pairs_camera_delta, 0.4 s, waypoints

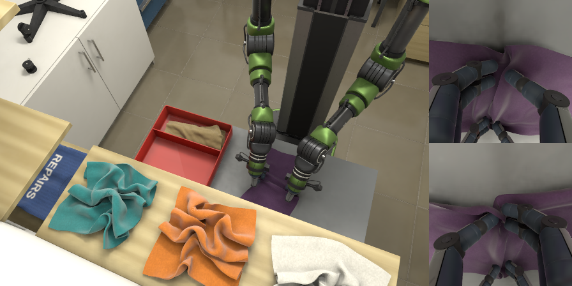R 171 136 1244, 17 51 85, 41 -82 41, 4, tips 0 -11 144, 12 10 145, -12 11 146. L 281 182 1209, -2 45 89, -41 81 -42, 9, tips 0 14 145, 12 -12 145, -12 -13 146. Base. Camera 1183, -8 -48 -88

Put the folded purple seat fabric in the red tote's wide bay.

R: position x=+0 y=+1 z=+3 rotation rx=+0.1 ry=+0.1 rz=-0.1 grip=+4 thumb thumb_x=+0 thumb_y=-3 thumb_z=+1 index index_x=+0 index_y=+2 index_z=+1 middle middle_x=+0 middle_y=+0 middle_z=+0 | L: position x=-1 y=+2 z=-2 rotation rx=-7.6 ry=-2.9 rz=+1.5 grip=+10 thumb thumb_x=+0 thumb_y=+6 thumb_z=+0 index index_x=+0 index_y=-8 index_z=+1 middle middle_x=+0 middle_y=-6 middle_z=+0 | base forward=+0 left=+0 turn_left=+0.0
